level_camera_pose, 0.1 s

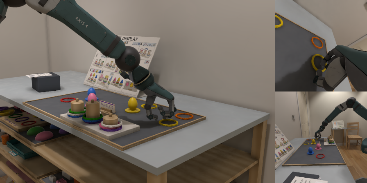R 75 314 927, -1 100 0, 97 0 26, 6, tips 18 32 106, 18 62 108, 7 44 74. Base. Camera 1135, 0 23 97, 100 0 0
R519578482499600500597500526006t500500500i500500500m500500500 B500500500

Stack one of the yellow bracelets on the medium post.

R519579482500600500597500526006i500499500
